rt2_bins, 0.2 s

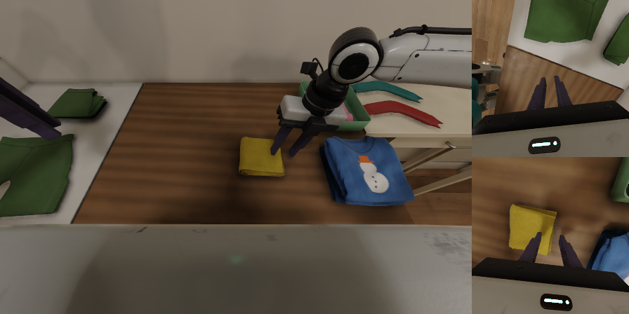R 394 -137 43, 0 15 -99, -1 -99 -15, 46. L 360 386 178, 4 0 -100, 87 50 4, 22. Base. Head 0 58. Camera 138 0 423, 53 0 -85, 0 -100 0

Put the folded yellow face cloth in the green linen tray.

0 128 129 119 132 128 128 163 128 128 128 128 128 128 210 128 128 128 128 128
